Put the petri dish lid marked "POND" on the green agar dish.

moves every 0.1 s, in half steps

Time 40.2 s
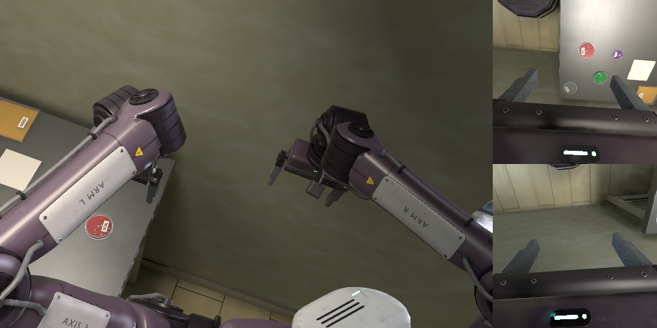C556 R578709368500600500404500527110e620630297 L492707359500600500404500527110e462640289

R502498498 L502498498500500500468
L505510510e507492511
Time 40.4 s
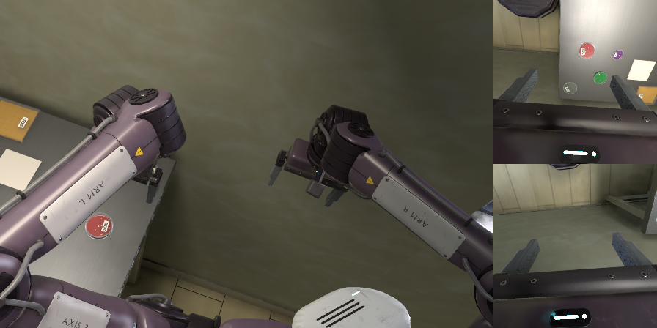C556 R578709369500600500404500527110e620630297 L492707359500600500404500527110e462640289

L511528529e514488527
L518548551e511494553
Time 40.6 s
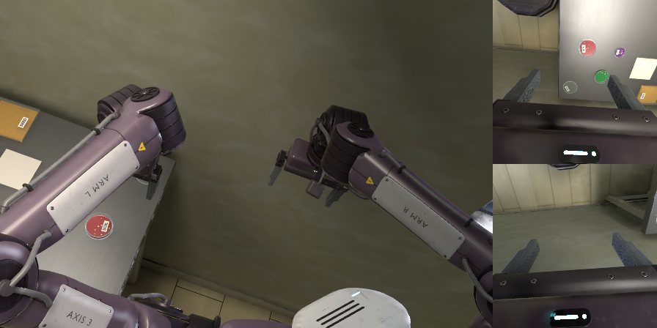C556 R578709368500600500404500527110e620629297 L492710362500600500404500526102e463638292

R502500498 L524564566e503508580
L522572572e498518591
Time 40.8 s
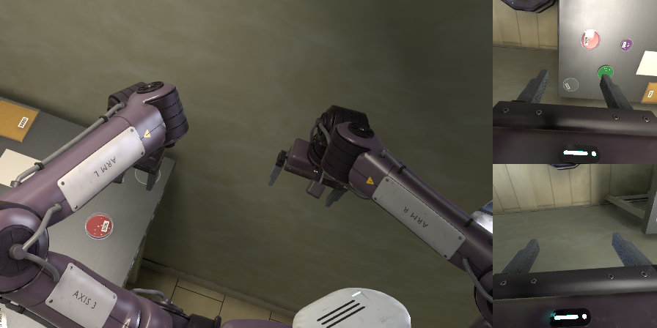C556 R578709369500600500404500527110e620630297 L496719372500600499404500527078e464639300

L522576570
L524576568
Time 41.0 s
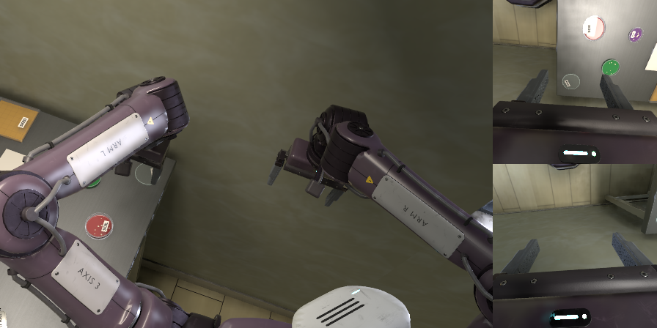C556 R578709369500600500404500527110e620629297 L498728380500600499404500526078e465641310

L524578568e516530589
L524580566e512544589
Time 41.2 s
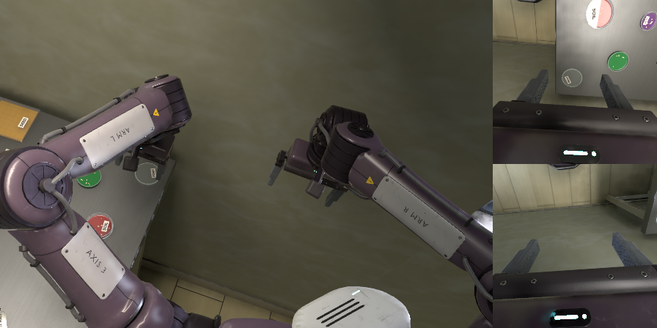C556 R578709368500600500404500527110e620629297 L500737387500600499404500527078e467643320

L521584562e515548585
L519582559e523540576
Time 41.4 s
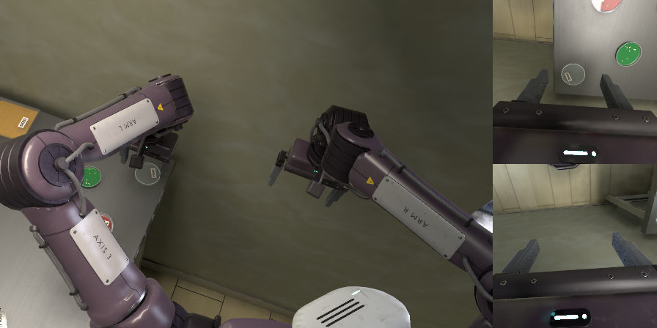C556 R578709369500600500404500527110e620630297 L502746394500600499404500526078e469648329

L516574551
L514562541
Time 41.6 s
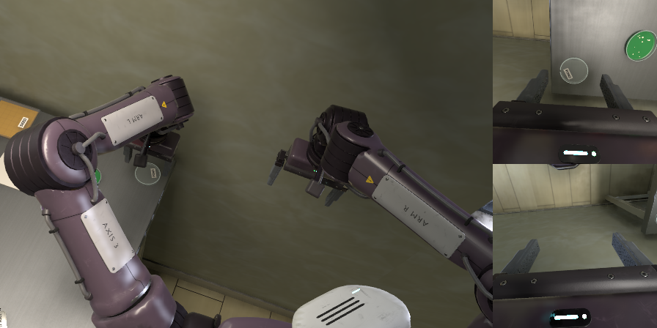C556 R578709369500600500404500527110e620629297 L504754400500600499404500526078e472652336

L511550529e514538541
L508530517e502534528
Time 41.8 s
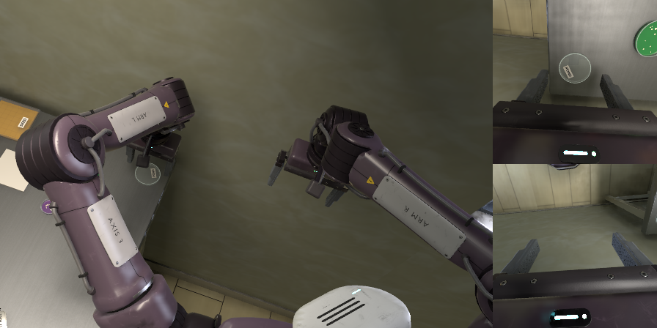C556 R578709369500600500404500527110e620629297 L505759403500600499404500526078e474656341

hold
hold
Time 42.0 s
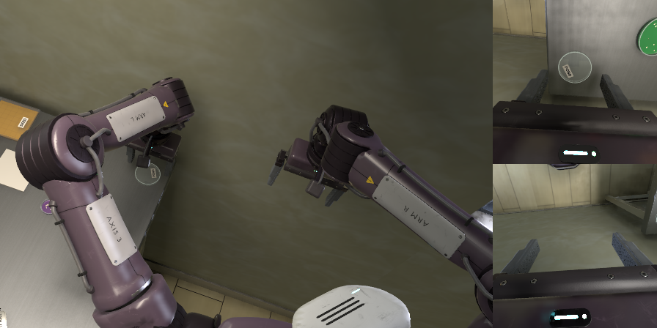C556 R578709369500600500404500527110e620629297 L505760403500600500404500526078e473657342

hold
L502498498
hold
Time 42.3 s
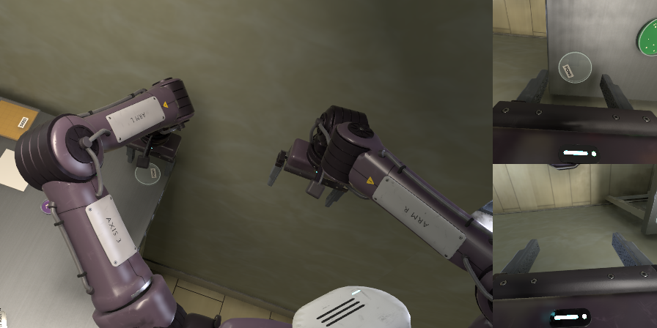C556 R578709368500600500404500527110e620629297 L505760403500600500404500526078e473657342

hold
L502496496
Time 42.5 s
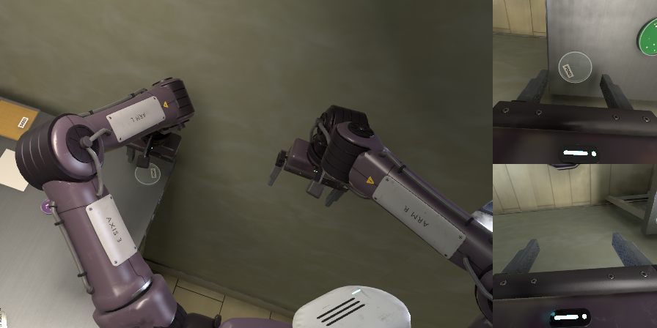C556 R578709369500600500404500527110e620629297 L505760403500600500404500526078e473657342

hold
hold
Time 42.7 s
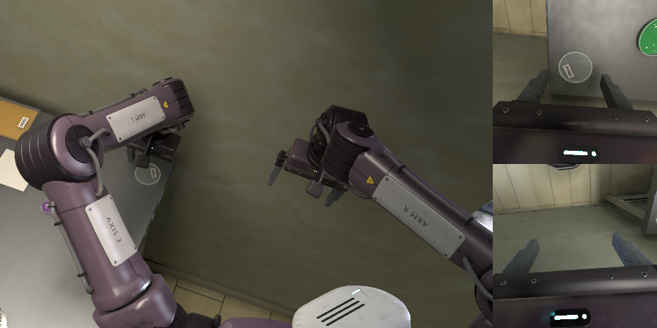C556 R578709369500600500404500527110e620629297 L505760403500600500404500526078e473657342

L502498498
hold
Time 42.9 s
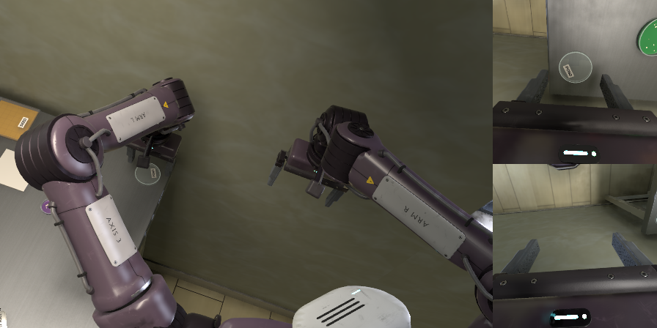C556 R578709368500600500404500527110e620629297 L505760403500600500404500526078e473657342

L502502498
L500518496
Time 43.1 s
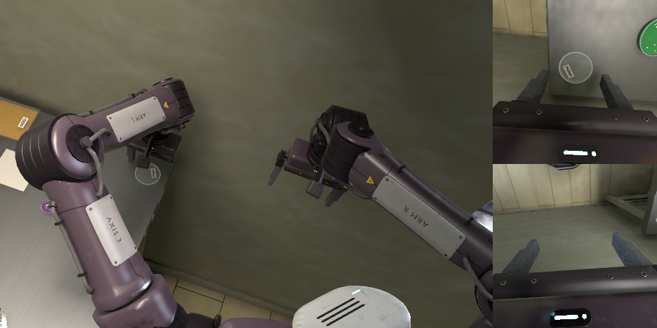C556 R578709368500600500404500527110e620629297 L505761403500600500404500527078e473657342

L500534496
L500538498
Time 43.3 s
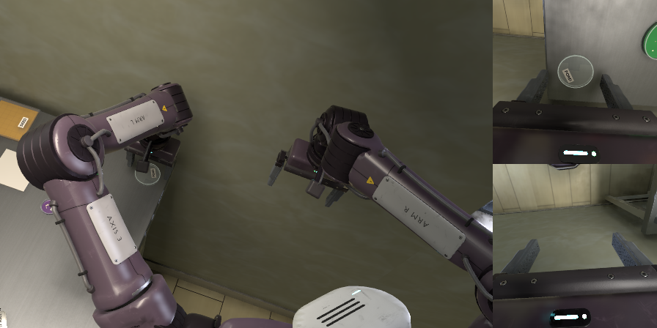C556 R578709368500600500404500527110e620629297 L505764403500600500404500527078e473659343

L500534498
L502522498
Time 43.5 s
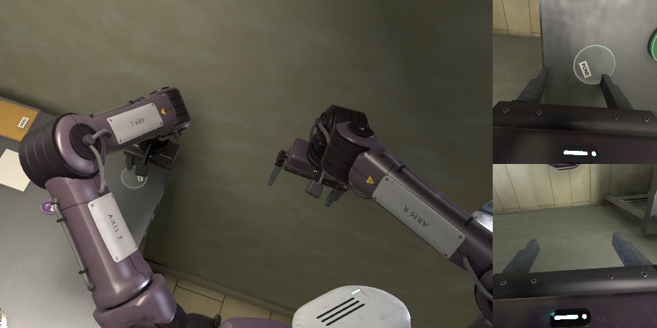C556 R578709369500600500404500527110e620629297 L505768403500600500404500526078e473661344

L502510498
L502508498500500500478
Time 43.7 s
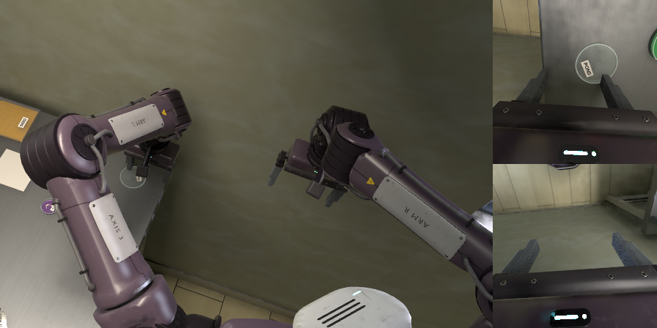C556 R578709368500600500404500527110e620629297 L505769403499600500404499526078e474661345

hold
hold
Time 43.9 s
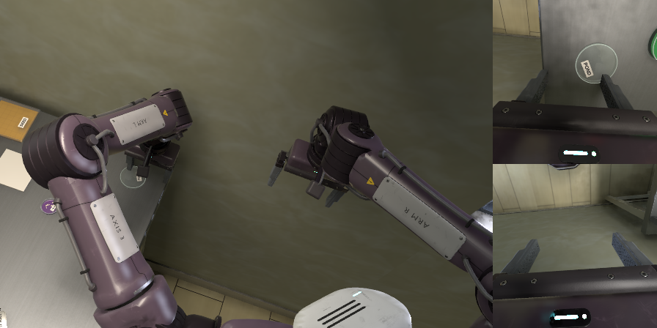C556 R578709368500600500404500527110e620629297 L505769403499600501403498526075e474661345

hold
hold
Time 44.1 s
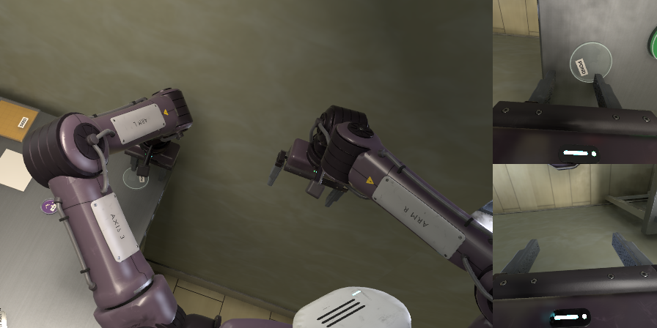C556 R578709368500600500404500527110e620629297 L505769403498600501403498526056e474661345

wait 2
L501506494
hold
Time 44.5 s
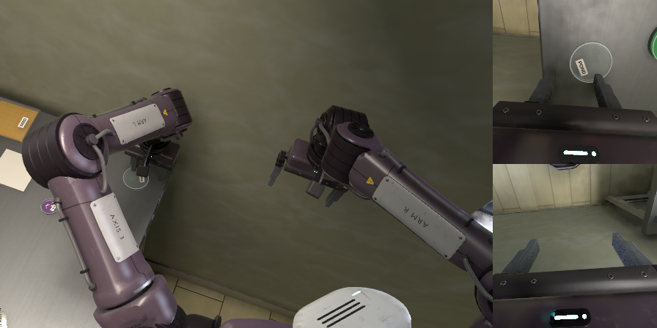C556 R578709368500600500404500527110e620629297 L505769403499600501404499526056e474661345

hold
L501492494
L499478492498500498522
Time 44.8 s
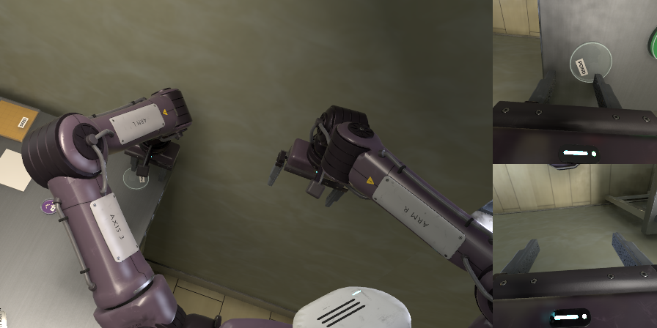C556 R578709369500600500404500527110e620629297 L505768403499600500404499526056e474661345

L489470489500500498500
L478472482
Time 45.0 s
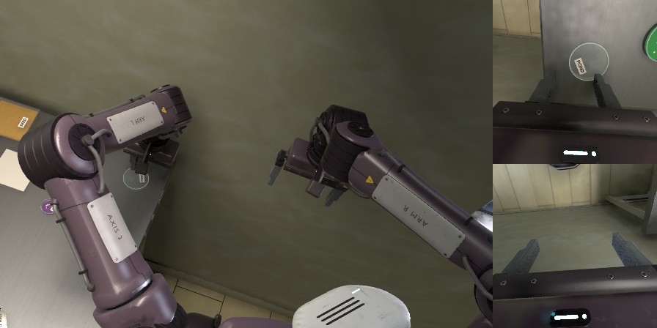C556 R578709369500600500404500527110e620629297 L504765402500600500404500526056e472660343

L472486478
L472500482
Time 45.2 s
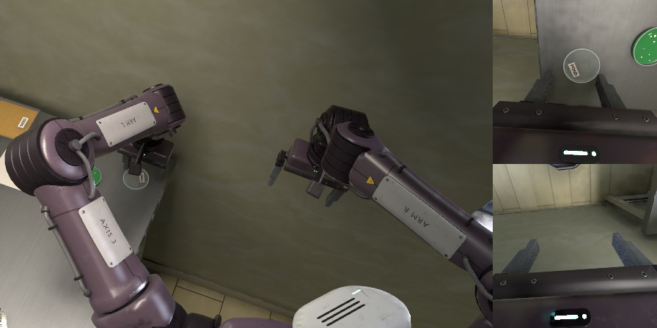C556 R578709368500600500404500527110e620629297 L501764400500600500404500526071e469659340

L485502489
hold
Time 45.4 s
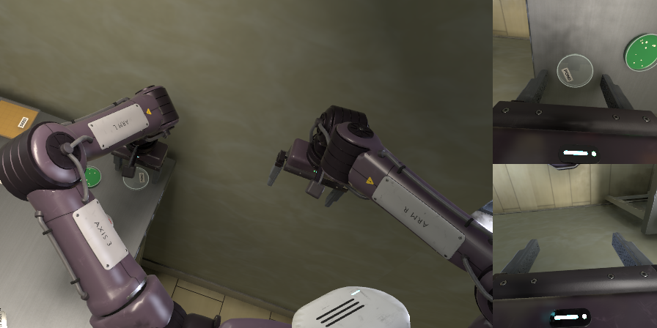C556 R578709368500600500404500527110e620629297 L498764399500600500404500526078e468660339

L502498496
hold
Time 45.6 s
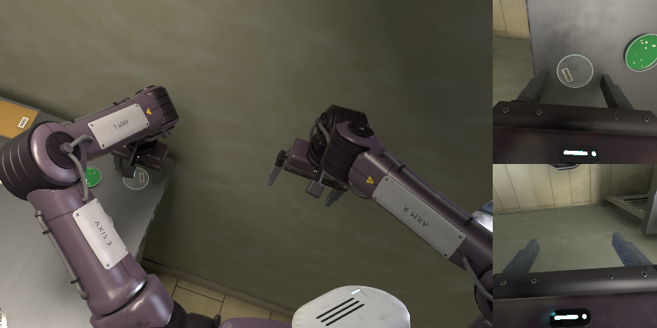C556 R578709369500600500404500527110e620629297 L499764399500600500404500526078e468660339

hold
hold
hold
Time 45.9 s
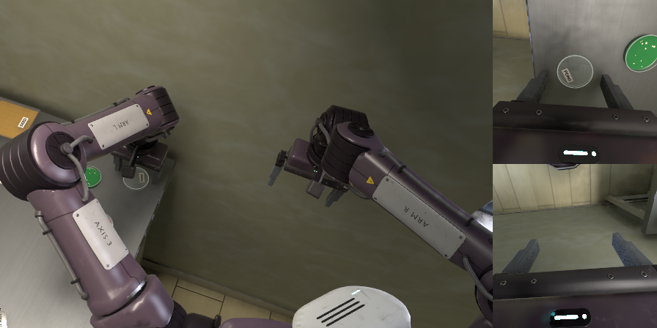C556 R578709368500600500404500527110e620629297 L498764399500600500404500526078e468660339

L500514498
L500530498
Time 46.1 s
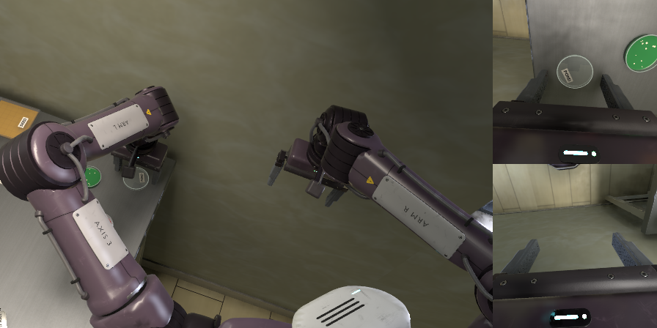C556 R578709368500600500404500527110e620629297 L498765399500600500404500526078e468660339

L502526498
L502514498
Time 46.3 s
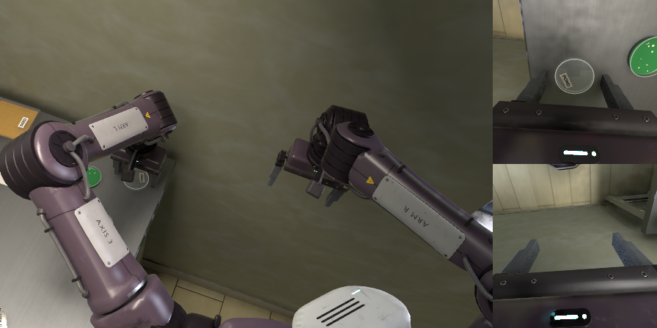C556 R578709368500600500404500527110e620629297 L498769399500600500404500526078e468661340

L502504498
hold
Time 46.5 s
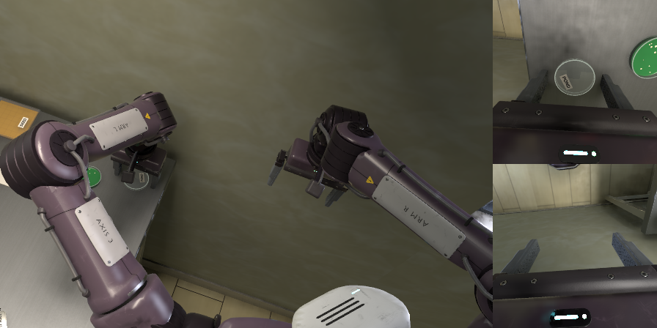C556 R578709369500600500404500527110e620629297 L498770399500600500404500526078e468662341

L502498498500500500477
hold
hold
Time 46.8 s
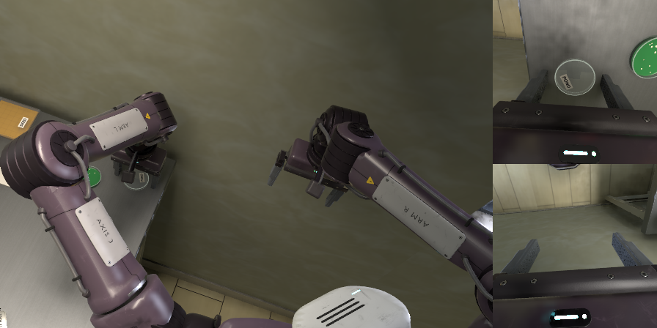C556 R578709368500600500404500527110e620629297 L498770399500600500404500526078e468662341

hold
hold
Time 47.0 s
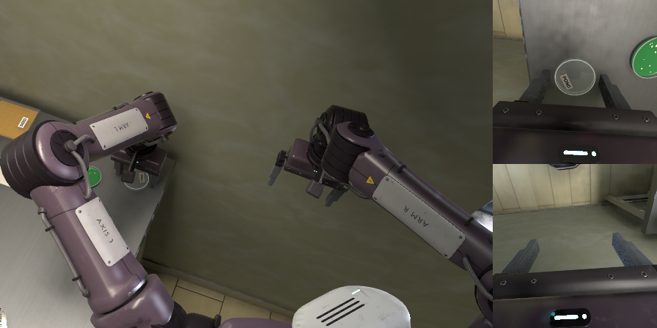C556 R578709369500600500404500527110e620629297 L498770399500600500404500526066e468662341

hold
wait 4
L500496496
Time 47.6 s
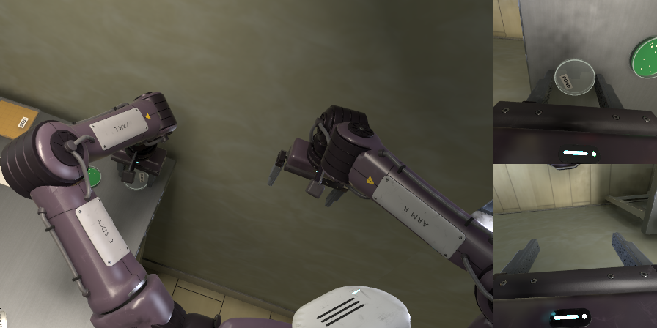C556 R578709369500600500404500527110e620629297 L498770399500600500404500526059e468662341

hold
hold
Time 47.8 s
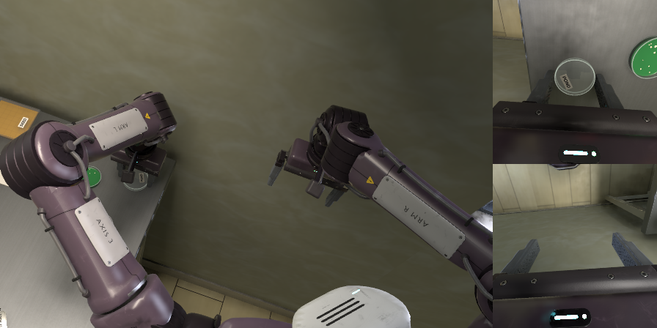C556 R578709369500600500404500527110e620629297 L498770399500600500404500526059e468662341

hold
L498480498504500500500
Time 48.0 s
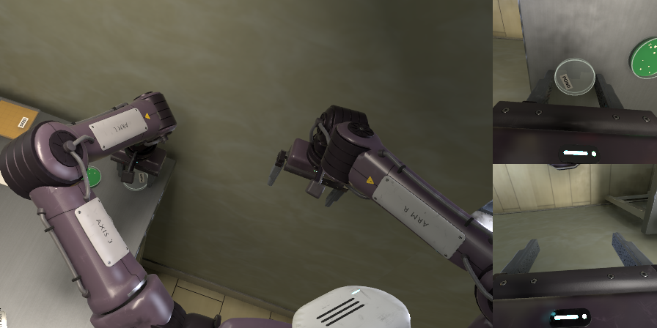C556 R578709369500600500404500527110e620629297 L498769399500600500404500526059e468662341

L490462497508500497500
L469452495508498497500
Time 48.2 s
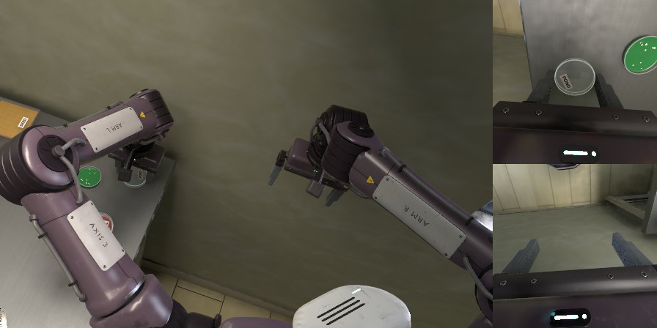C556 R578709369500600500404500527110e620629297 L496765399501600503404500526059e465661337

L447452490508498499500
L433464488508500499500
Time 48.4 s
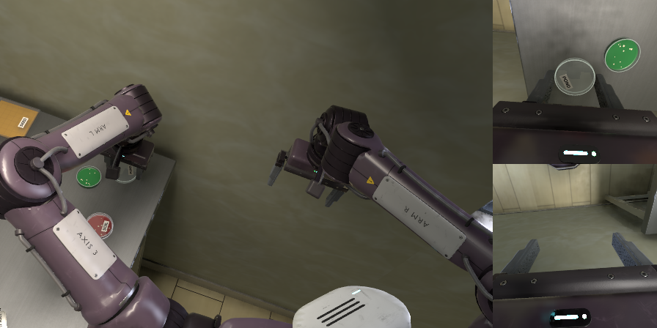C556 R578709368500600500404500527110e620629297 L490760398502600507403500526059e460660332

L427480486506500499500
L431494488506500499500
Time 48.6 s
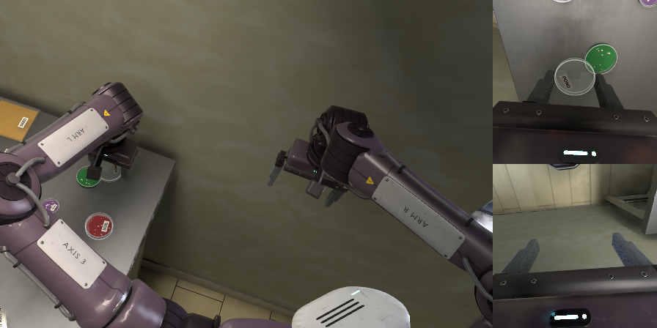C556 R578709368500600500404500527110e620629297 L483758397502600508403500526059e455662326

L439504489508500499500
L455510490
